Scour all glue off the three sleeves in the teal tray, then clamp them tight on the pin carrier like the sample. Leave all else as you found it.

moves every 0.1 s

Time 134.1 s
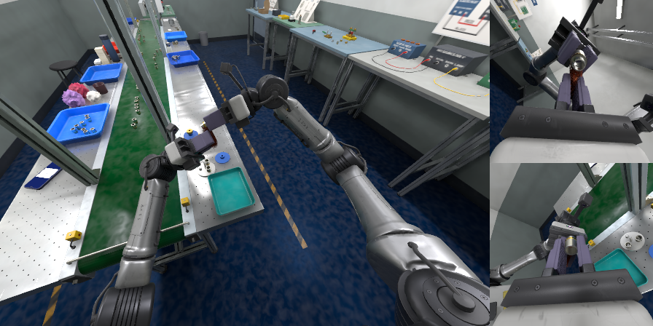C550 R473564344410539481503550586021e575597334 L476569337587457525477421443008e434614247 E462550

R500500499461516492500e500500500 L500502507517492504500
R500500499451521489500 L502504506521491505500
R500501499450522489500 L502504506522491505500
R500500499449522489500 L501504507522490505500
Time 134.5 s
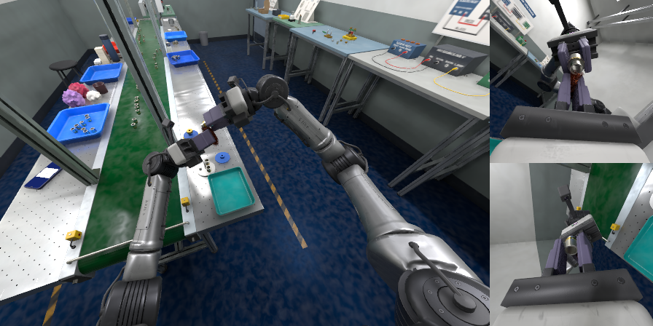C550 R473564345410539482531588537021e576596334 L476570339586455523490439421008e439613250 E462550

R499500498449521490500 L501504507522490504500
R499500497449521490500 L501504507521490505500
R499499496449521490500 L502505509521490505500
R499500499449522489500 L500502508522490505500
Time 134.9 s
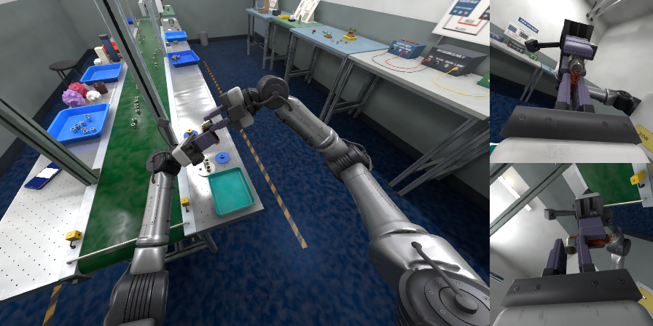C550 R473564344410538482543581459021e578594334 L476572342586454521505467406008e443611253 E462550

R499501500449521489500 L500500508522490505500
R500501500449521489500 L499500507522490505500
R500501499456518491500 L500500506519492504500
R499501498491503498500 L500500502503498501500e496495501
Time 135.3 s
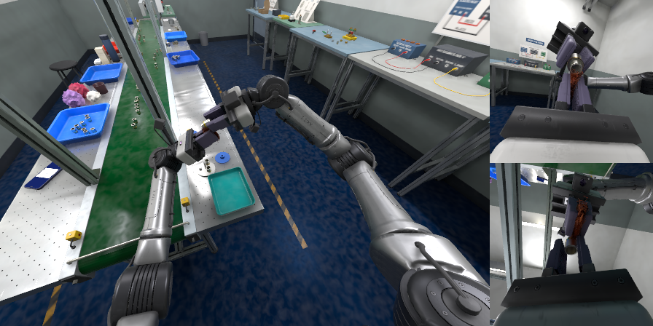C550 R473564344410538481530526408021e580592334 L476572345587453518519499402008e445606256 E462550

R499500499531487506500 L501499497486506497500
R499501499551478511500 L500499493477510495500
R500501500555477512500 L501498491476511495500
R500501502556477512500 L502497491476511495500
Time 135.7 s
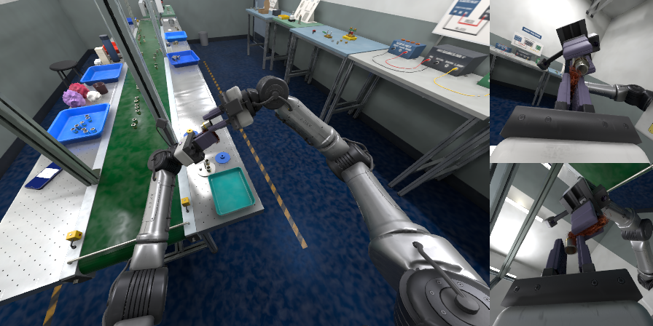C550 R473564343410538480543574448021e579594334 L475573343586454522509471405008e442609253 E462550

R500501503556477512500 L503495491476511495500
R499501503556477512500e493508499 L501495492476511494500
R500501504556477512500 L500494491477512494500
R500502504557477512500 L500494490477512495500
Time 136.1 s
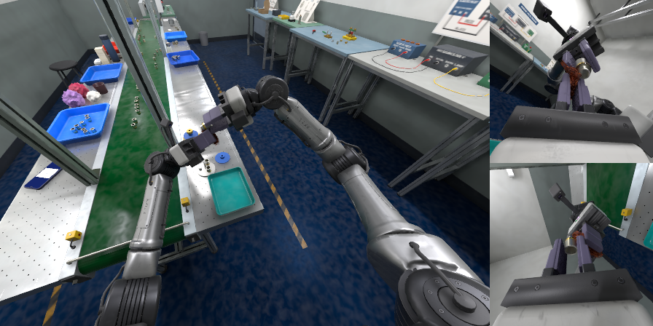C550 R473564343410538479531590531021e576596334 L476571341586455525492440421008e437612250 E462550

R500501506557478512500 L500492490477512495500
R500502506557478512500 L500491491477512494500
R499502502556476512500 L499493495476511494500
R500501500555476512500 L498493496476511495500
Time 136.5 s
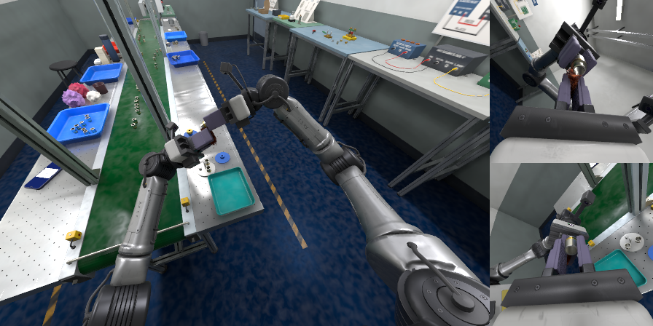C550 R473564344410539480497539592021e575598333 L475568338587457527475418449008e431612247 E462550

R500501500555477511500 L498492496477511495500
R500502501556477511500 L498491497477511495500
R499503501556476511500 L498490498477511494500
R499502500556476511500 L498492499476510495500
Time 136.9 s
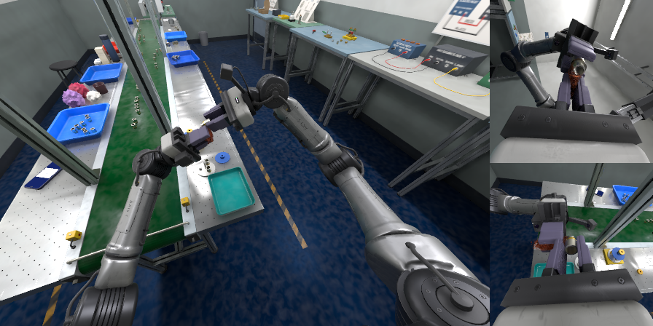C550 R473564344410539481465460585021e574599333 L474565336588460527463408484008e426608246 E462550

R499502500556476512500 L497492500476510495500
R499502500556476512500 L497492501476510495500
R500503500555476511500 L497492502476510494500
R500502499555476510500 L497492503476510494500
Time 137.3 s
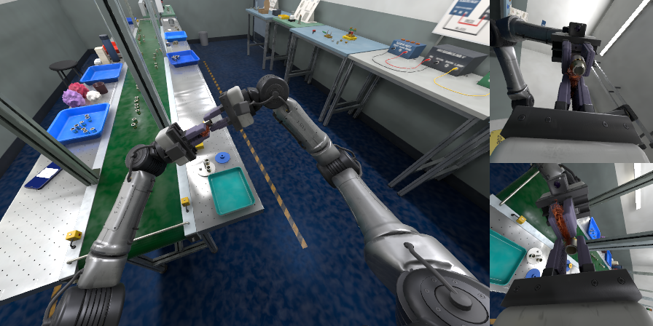C550 R473564344410539482459410515021e573600333 L473562336589464527457412523008e421603246 E462550

R500501499556476511500 L496493504476510495500
R499501499556475511500 L497493504477510495500
R499502499548479509500 L497494504480509495500
R499501499511495502500e496503499 L499498502496502499500
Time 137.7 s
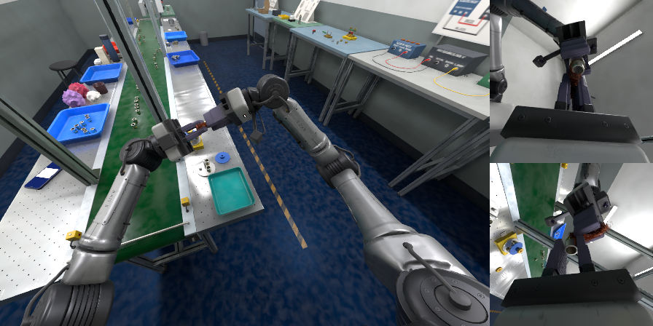C550 R473564344410539482480425437021e572601333 L471560337590466526457429556008e419596247 E462550

R499500499471512494500 L503504499513494503500
R499500499449521489500 L505508497523490505500
R500500499445524489500 L506508497525490505500
R499499500444525489500 L506509498525490506500
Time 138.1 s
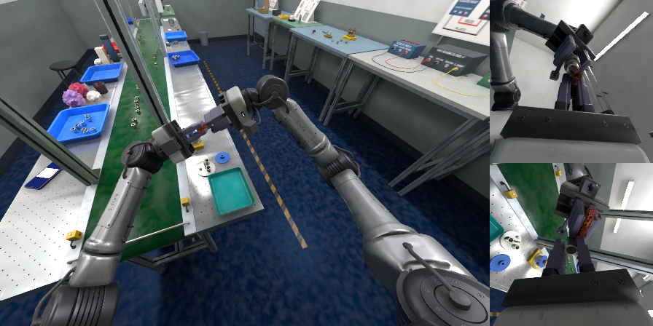C550 R473565344410540481461408493021e572601333 L472561337589464527456415531008e420601247 E462550

R499498501444525489500 L506509499524490506500
R499498500444525489500 L506509499524490506500
R499498499444524489500 L505509500524489505500
R499499499444524489500 L504509501525489505500
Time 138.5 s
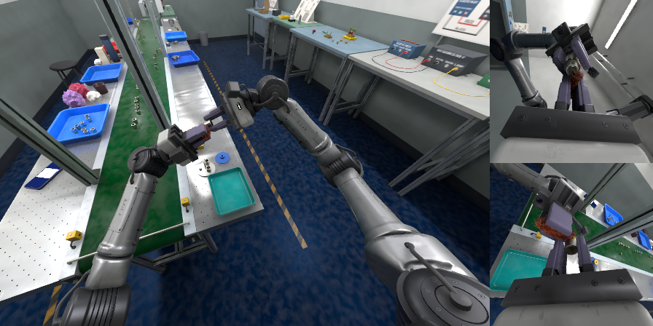C550 R473565344410540481460443571021e574600333 L474564336588461527461408493008e424607246 E462550

R499498500444524489500 L505510502525490506500
R498496500444525489500 L506512503524490507500
R498496500444525489500e499498501 L507511504524490506500
R498497499444525489500 L506511504524490506500
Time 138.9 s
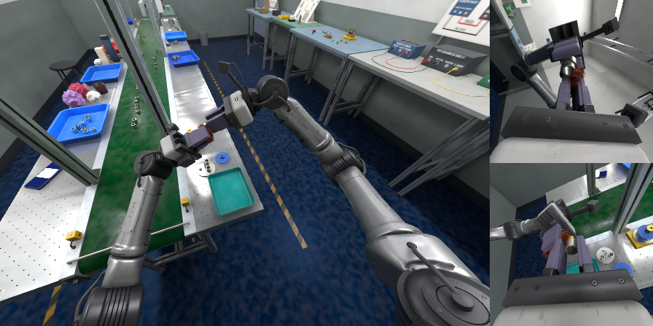C550 R473566345411541481488519597021e575598333 L474566337586457526471415455008e430611247 E462550

R497496498443525490500 L506512505523489507500
R497497498443525489500 L505510506523489507500
R497496497443524490500 L505511508523489507500
R499498498444524489500 L503507508524489506500
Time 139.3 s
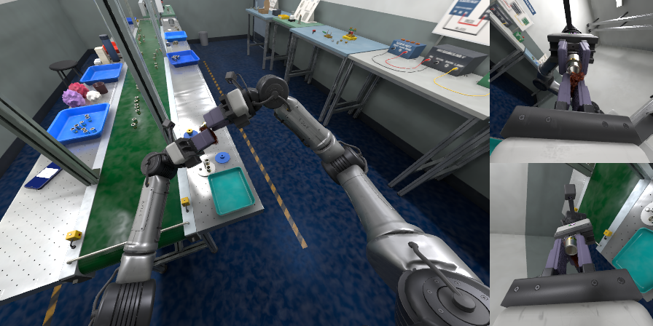C550 R473565344410539481525582551021e576597334 L476570339586456524487434426008e435613249 E462550

R499500499444524488500 L502506508525489505500
R499499498444524488500 L502505508525489505500
R499499497443524489500 L502505509524489506500
R499499497443524489500 L501504510523489507500
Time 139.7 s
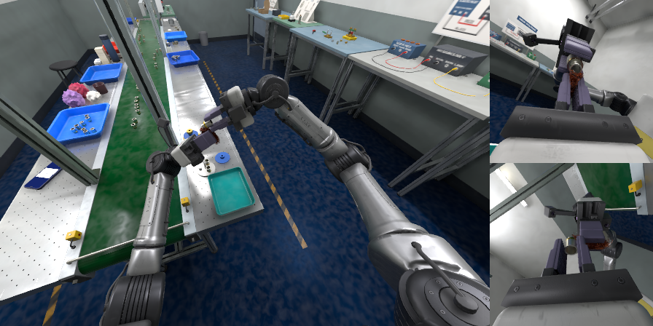C550 R473564344410539481543584467021e578594334 L476572341586453521504464407008e441611252 E462550

R499500500444524489500 L500502509524489506500
R499501500445523488500 L500501508524489505500
R500501499448522489500 L500501508523490505500
R499501498467514493500 L500501506514493503500
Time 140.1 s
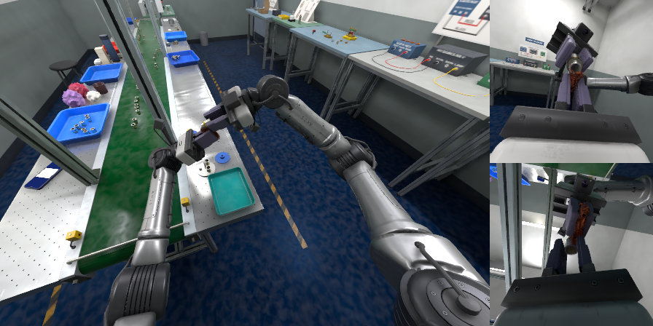C550 R473564344410539482530525408021e580592334 L475572345586453518519498402008e444606256 E462550

R499500499487505497500 L501500503506497501500
hold
R500500500500500500500
R500501500504499501500 L500500499498501500500
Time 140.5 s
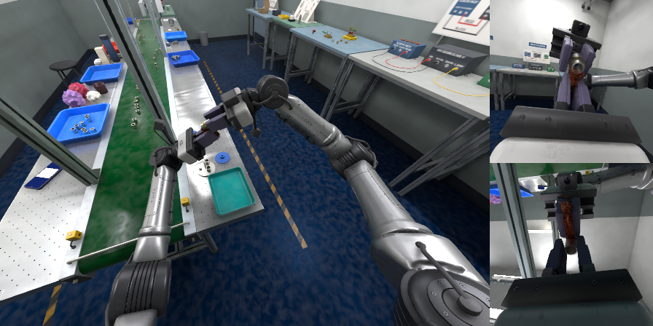C550 R473564344410539481526514404021e580592334 L476572345586453518522504403008e445604256 E462550

R500501500522490505500 L501499497490504498500
R500500500542481509500 L501499494481508496500
R500500499553477511500e493508499 L501499493476510495500
R499501500555477512500 L501498492476511495500
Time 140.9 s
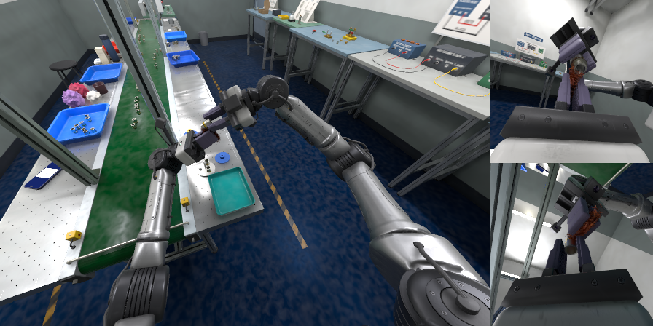C550 R473564344410539480541560431021e579594334 L476572344586453521513480403008e443609254 E462550

R499501501555477512500 L501497492477511495500
R499501503556477512500 L503496491477512495500
R499501502556477512500 L502495492476511495500
R500501501555477512500 L500495493476511494500
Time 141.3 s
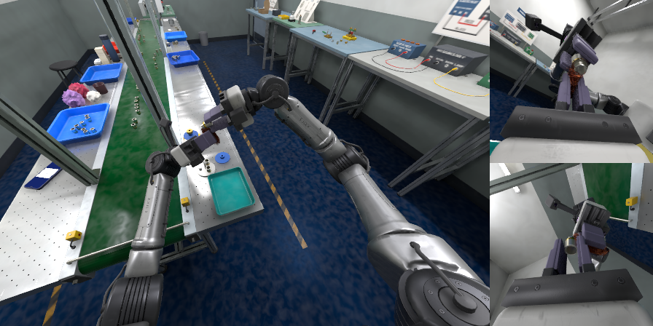C550 R473564344410539481537592511021e577596334 L476571340586455524495447415008e438612250 E462550

R499502500555477512500 L499494493477511495500
R499502501556476511500 L499493494477511495500
R499501501556476511500 L499493495476510495500
R500501501555476511500 L498493496476510494500
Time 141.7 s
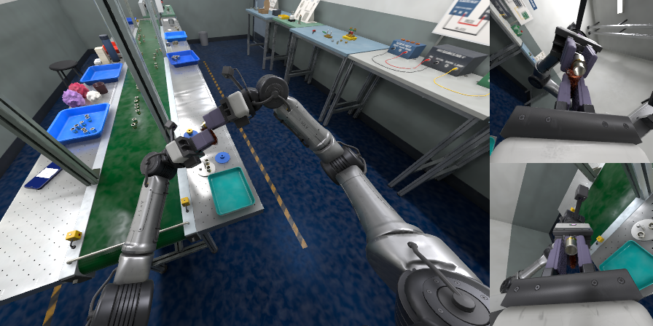C550 R473564344410539481507556582021e575597334 L476569338587457526479422441008e433612248 E462550

R500501500555476512500 L498493496476511494500
R500502500555477512500 L498492496477511495500
R500503500555477511500 L498491497477510495500
R499503501556477511500 L498489497477511494500
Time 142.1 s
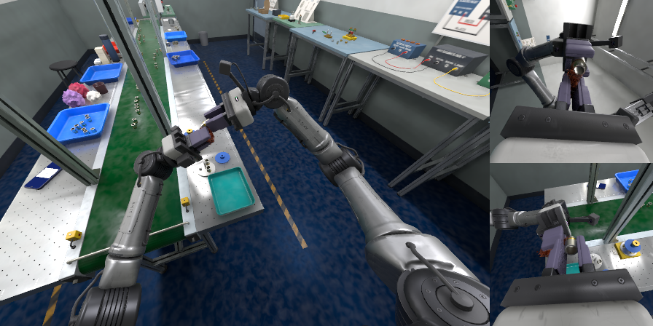C550 R473564344410539481471479594021e574599333 L475566336587460527466409475008e427610246 E462550

R499501500555476511500 L497493500476511495500
R499501500555476511500 L497493501476510495500
R499502500555476511500 L497492501476510495500
R500502499556476511500 L497491501476510495500
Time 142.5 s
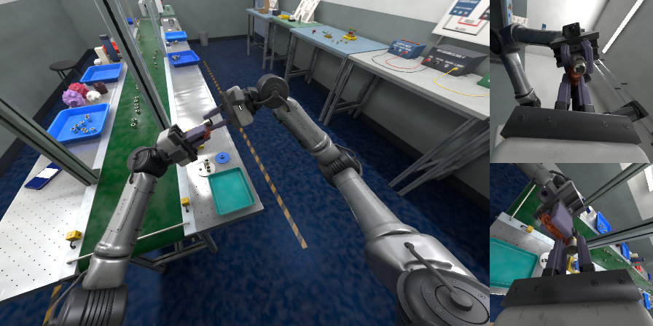C550 R473564344410539481457417536021e573600333 L473563336589463527458410513008e422604246 E462550

R500501499556476511500 L497493503476510495500
R500501499555476511500 L496494504476510494500
R499501499555475511500e494505499 L497494504476511494500
R499501499548479510500 L498494504480509495500
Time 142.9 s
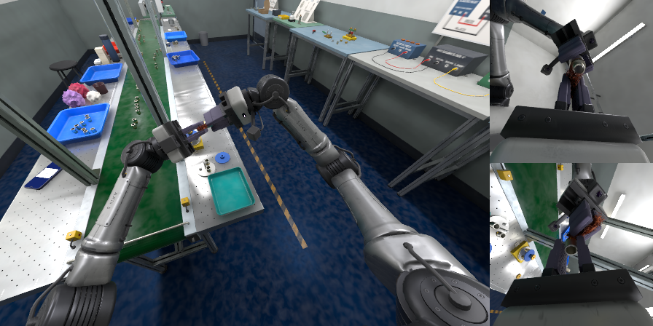C550 R473564345410539482474417452021e572601333 L472561337590466526457425550008e419598247 E462550

R499501499511495502500 L500498502496502499500
R499500499471512494500 L503503499514494503500
R500500499449522489500 L505507497523490505500
R500499499444524488500 L506508497525489506500
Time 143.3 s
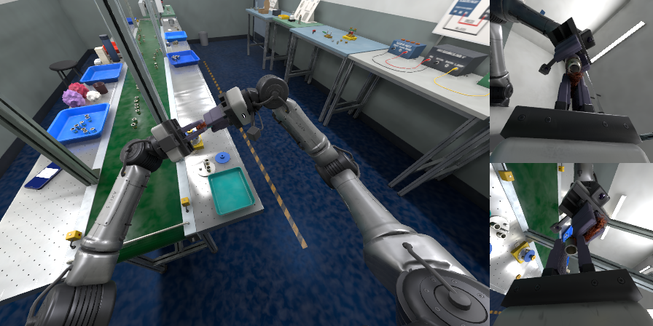C550 R473565344410540481466410471021e572601333 L472560337590464527456420540008e420599247 E462550

R499498500444525489500 L506509497525490506500
R498497501443526489500 L507510498525490506500
R498498500444525489500 L507510499525490506500
R500499499444524489500 L505510500525489506500
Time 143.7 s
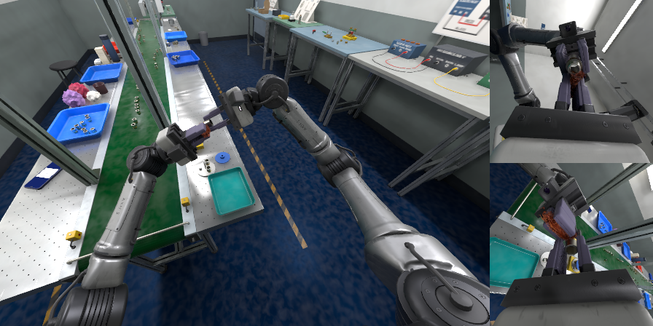C550 R473565344410540481457429555021e573600333 L473563336588462527459409503008e423605246 E462550

R500499499444524489500 L505510501525489506500
R499497499444525489500e500499500 L506510502524490506500
R498496500444525489500 L506512503524490506500
R497496499443525490500 L506512504524490507500
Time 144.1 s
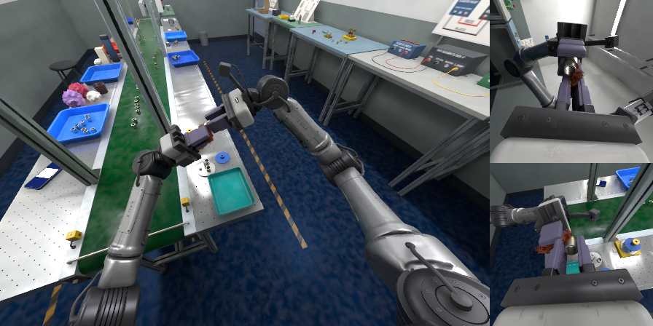C550 R473565344410540481479499598021e574599333 L475566337587458526468412465008e428610247 E462550

R498499499443525489500 L504509504525489506500
R499499498444524488500 L504508505525489506500
R499498498444524488500 L504508506525489506500
R499498498444524489500 L504508507524489506500
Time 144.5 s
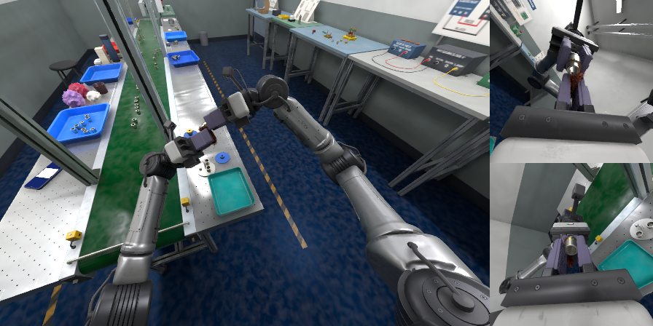C550 R473565344410540481517571569021e575597334 L475569338586456525483428433008e434612248 E462550

R499499499444524489500 L502506507524489505500
R499500498444524489500 L502506507525489505500
R499500498443524488500 L502506508525489506500
R499499498443524488500 L502505509524489506500
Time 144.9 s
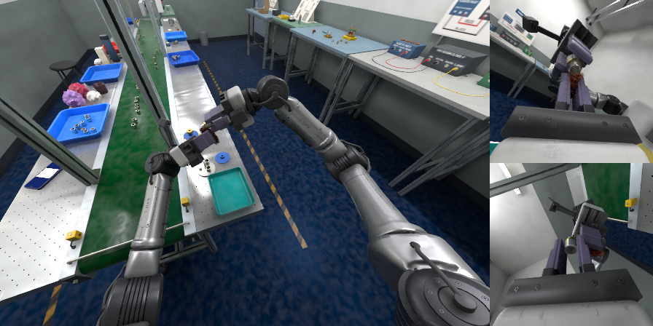C550 R473565344410539481541590489021e577595334 L476571341586454522499456410008e439611251 E462550

R499500499444524488500 L501503509524489506500
R500500500445524489500 L501502508525489506500
R500501499445523489500 L500501508525489505500
R500501499448522489500 L500501507523490505500
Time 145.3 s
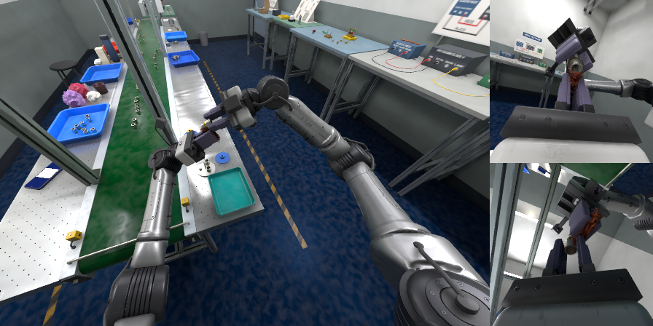C550 R473565345409538482535543417021e580593334 L476572344586453518516490402008e443607255 E462550

R499501498466514493500 L500501506514493503500
R499500499487505497500e498502500 L501500503506497502500
hold
hold
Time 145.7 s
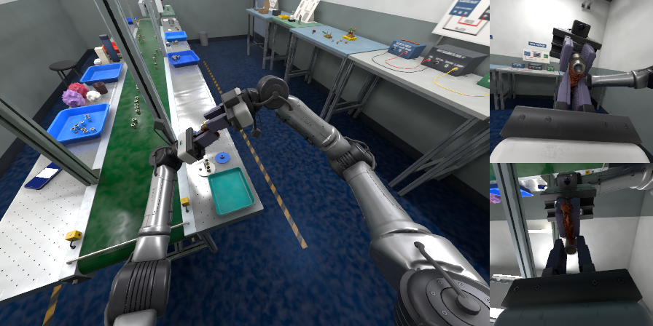C550 R473564344410539481526514404021e579593334 L476572345587453518522504402008e445604257 E462550

L500500500
R500501500502499500500 L500500500499500499500
R500501500520491504500 L500500497491504498500
R500500500541482509500 L501499494482508496500
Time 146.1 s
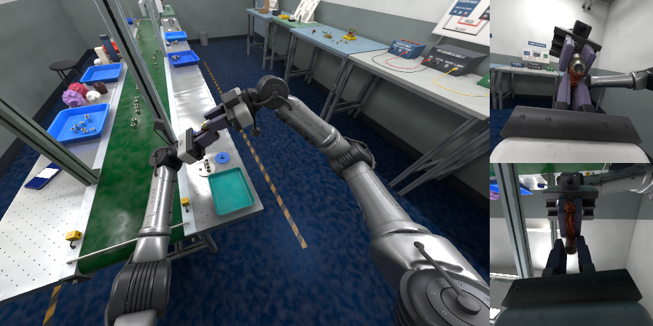C550 R473565344410539481530525408021e579593334 L476573345586453518520499402008e444605256 E462550

R499500500552478511500 L501498492477510495500
R499501500554477512500 L501498492476511495500
R500501501555477512500 L502497492476511495500
R499501502556477512500 L503496492476511495500
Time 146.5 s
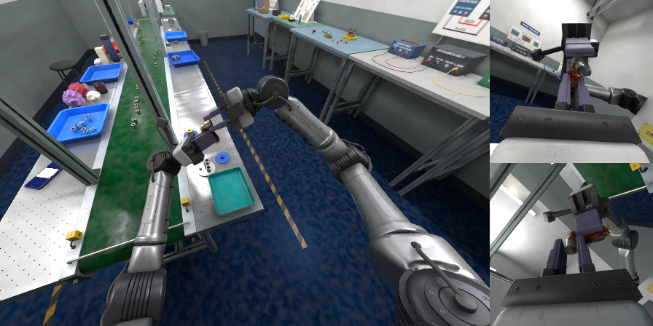C550 R473564344410538481543583465021e578595334 L476572342586454522504464407008e441610252 E462550

R499501501556476512500 L501496493476511494500
R499501500555476511500 L500495493477511494500
R499501501555477511500 L499494493477511495500
R499501501555477512500 L499493493477511495500
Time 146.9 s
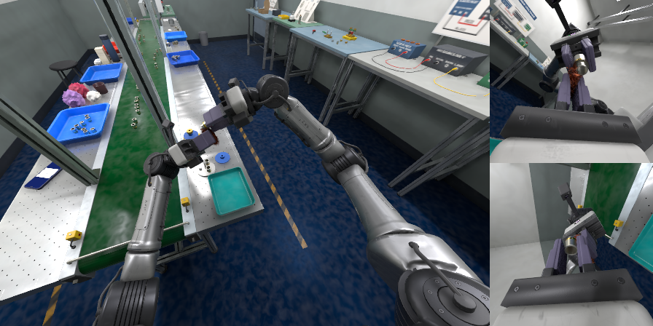C550 R473564344410539480525583549021e576597334 L476571339586455525487434426008e436613249 E462550

R500502501556476512500 L499493494476511495500
R500502500556476512500 L499493496476510495500
R500501500555476511500 L498492497476510495500
R499501500555477511500 L498492497477511495500
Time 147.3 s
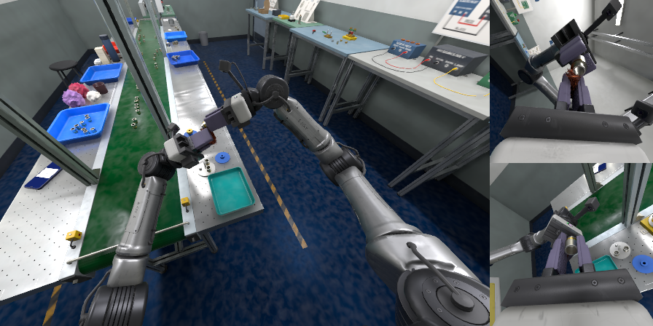C550 R473564344410539480488522597021e574598333 L475568337587458527473414456008e430611247 E462550

R499502501556477511500 L498491497477511495500
R499504501556476511500 L498490497477511494500
R500503501556476511500 L498490498476510494500
R500501499555476511500 L497492500476510495500
